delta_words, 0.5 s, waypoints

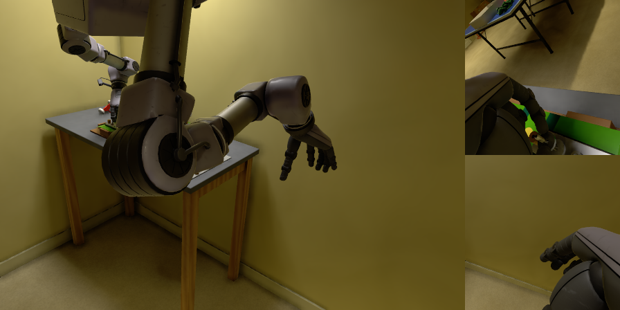R 193 343 673, 0 100 0, 77 0 63, 96, tips 15 -12 123, 26 105 124, 5 106 125, -16 106 122, -40 102 103. L -465 499 1311, 0 100 0, -26 0 97, 7, tips 15 -29 108, 22 -57 110, 5 -44 64, -12 -42 57, -28 -40 52. Base. Camera 1348, 4 43 90, 100 -8 0

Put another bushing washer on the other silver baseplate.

L left 1 down 13 tipaway 0 close 7t501495498i500504498m500500500r500500500l500500500 B500500500
